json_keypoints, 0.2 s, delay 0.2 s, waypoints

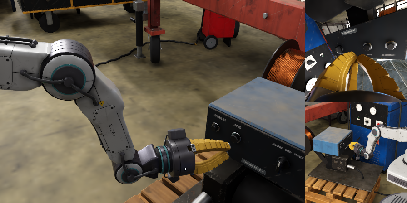R 724 -133 345, 98 -20 0, 20 98 0, 1. Camera 305 -583 817, 38 78 -50, 90 -44 0
{"arm": {"points": [606.0, -109.7, 345.2, 721.6, -143.4, 344.8, 725.7, -123.3, 344.8]}}

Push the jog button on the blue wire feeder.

{"arm": {"points": [607.5, -109.2, 345.9, 723.2, -142.6, 344.5, 727.1, -123.0, 344.5]}}
